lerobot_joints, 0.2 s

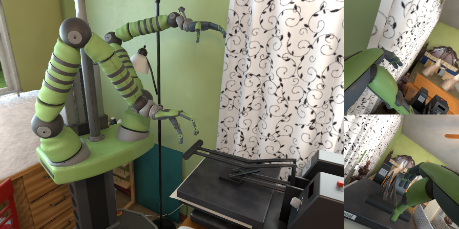R joints -56 36 5 133 -129 67 149, 461 174 268, 62 19 -76, 72 23 65, 73, tips 15 -2 145, 23 86 143, 6 87 143. L joints 18 -53 -11 119 4 33 31, 301 482 633, 81 -31 -49, -45 -88 -19, 118, tips 15 27 141, 23 -110 144, 6 -110 144. Torso joints 525. Camera 1090 -485 716, -69 63 -36, 67 74 0
{"right_j1.pos": -55.9, "right_j2.pos": 36.0, "right_j3.pos": 4.7, "right_j4.pos": 132.8, "right_j5.pos": -128.8, "right_j6.pos": 67.1, "right_j7.pos": 148.7, "right_grip.pos": 62, "right_thumb_x.pos": 14.8, "right_thumb_y.pos": -1.9, "right_thumb_z.pos": 144.7, "right_index_x.pos": 22.7, "right_index_y.pos": 85.7, "right_index_z.pos": 143.4, "right_middle_x.pos": 6.0, "right_middle_y.pos": 86.8, "right_middle_z.pos": 143.0, "left_j1.pos": 18.4, "left_j2.pos": -52.6, "left_j3.pos": -10.6, "left_j4.pos": 118.9, "left_j5.pos": 4.1, "left_j6.pos": 33.3, "left_j7.pos": 30.8, "left_grip.pos": 100, "left_thumb_x.pos": 15.1, "left_thumb_y.pos": 27.5, "left_thumb_z.pos": 140.9, "left_index_x.pos": 23.2, "left_index_y.pos": -110.2, "left_index_z.pos": 143.8, "left_middle_x.pos": 6.1, "left_middle_y.pos": -110.3, "left_middle_z.pos": 143.7, "t1.pos": 524.6}

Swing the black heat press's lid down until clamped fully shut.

{"right_j1.pos": -55.8, "right_j2.pos": 31.7, "right_j3.pos": 5.6, "right_j4.pos": 131.0, "right_j5.pos": -124.2, "right_j6.pos": 61.8, "right_j7.pos": 142.5, "right_grip.pos": 60, "right_thumb_x.pos": 14.9, "right_thumb_y.pos": -2.0, "right_thumb_z.pos": 145.2, "right_index_x.pos": 22.8, "right_index_y.pos": 84.2, "right_index_z.pos": 143.6, "right_middle_x.pos": 5.8, "right_middle_y.pos": 83.3, "right_middle_z.pos": 143.8, "left_j1.pos": 18.5, "left_j2.pos": -52.6, "left_j3.pos": -10.5, "left_j4.pos": 118.9, "left_j5.pos": 4.1, "left_j6.pos": 33.3, "left_j7.pos": 30.8, "left_grip.pos": 100, "left_thumb_x.pos": 15.1, "left_thumb_y.pos": 27.5, "left_thumb_z.pos": 140.9, "left_index_x.pos": 23.2, "left_index_y.pos": -110.2, "left_index_z.pos": 143.8, "left_middle_x.pos": 6.1, "left_middle_y.pos": -110.3, "left_middle_z.pos": 143.7, "t1.pos": 524.4}
